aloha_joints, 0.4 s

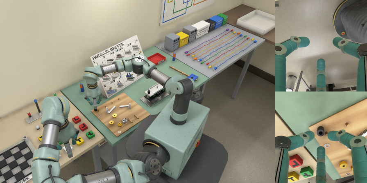R joints 95 17 -100 70 -114 100 4, 594 -93 66, 0 0 -100, -95 -31 0, 30, tips 0 -23 147, 20 11 146, -20 11 146. L joints 140 61 -108 116 -105 131 -83, 353 322 298, 0 0 -100, 0 -100 0, 50, tips 0 33 147, 29 -16 147, -29 -17 146. Torso joints 282. Base. Camera -174 647 1130, 39 -63 -67, -84 -55 3
[2.445, 1.073, -1.878, 2.026, -1.832, 2.285, -1.441, 0.35, 0.000, 0.033, 0.147, 0.029, -0.016, 0.147, -0.029, -0.017, 0.146, 1.659, 0.295, -1.750, 1.227, -1.984, 1.752, 0.064, 0.21, 0.000, -0.023, 0.147, 0.020, 0.011, 0.146, -0.020, 0.011, 0.146, 0.282, 0.000, 0.000, 0.000]

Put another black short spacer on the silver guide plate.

[2.445, 1.073, -1.878, 2.026, -1.832, 2.285, -1.442, 0.36, 0.000, 0.033, 0.147, 0.029, -0.016, 0.147, -0.029, -0.017, 0.146, 1.599, 0.298, -1.748, 1.225, -2.005, 1.692, 0.092, 0.21, 0.000, -0.023, 0.147, 0.020, 0.011, 0.147, -0.020, 0.011, 0.146, 0.282, 0.000, 0.000, 0.000]
